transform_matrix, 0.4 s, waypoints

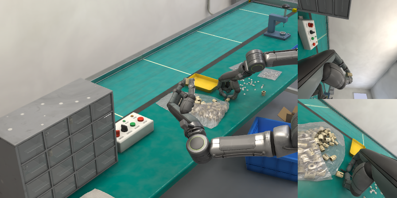R 434 -549 -4, 1 0 -100, 71 -70 1, 0, tips 21 45 128, 22 67 129, 7 52 89, -11 48 79, -26 47 71. L 653 -106 319, -33 -69 64, -74 62 28, 1, tips 17 -42 148, 19 -68 149, 8 -54 75, -12 -51 67, -26 -49 61. Camera 778 1273 1050, 0 -87 -50, -100 1 -3
right matrix: 0.705 0.710 0.008 0.434 0.710 -0.705 -0.001 -0.549 0.005 0.006 -1.000 -0.004; gripper: 0.000; thumb: 0.021 0.045 0.128; index: 0.022 0.067 0.129; middle: 0.007 0.052 0.089; ring: -0.011 0.048 0.079; little: -0.026 0.047 0.071
left matrix: 0.591 -0.735 -0.332 0.653 0.379 0.616 -0.690 -0.106 0.712 0.282 0.643 0.319; gripper: 0.001; thumb: 0.017 -0.042 0.148; index: 0.019 -0.068 0.149; middle: 0.008 -0.054 0.075; ring: -0.012 -0.051 0.067; little: -0.026 -0.049 0.061

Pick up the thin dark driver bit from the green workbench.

right matrix: 0.705 0.709 0.004 0.433 0.709 -0.705 0.001 -0.549 0.003 0.002 -1.000 -0.006; thumb: 0.021 0.047 0.127; index: 0.022 0.065 0.129; middle: 0.007 0.052 0.088; little: -0.025 0.046 0.071
left matrix: 0.591 -0.735 -0.331 0.653 0.379 0.616 -0.690 -0.106 0.712 0.283 0.643 0.319; gripper: 0.000; thumb: 0.019 -0.057 0.144; index: 0.021 -0.054 0.144; middle: 0.008 -0.053 0.075; ring: -0.012 -0.051 0.066; little: -0.025 -0.049 0.061
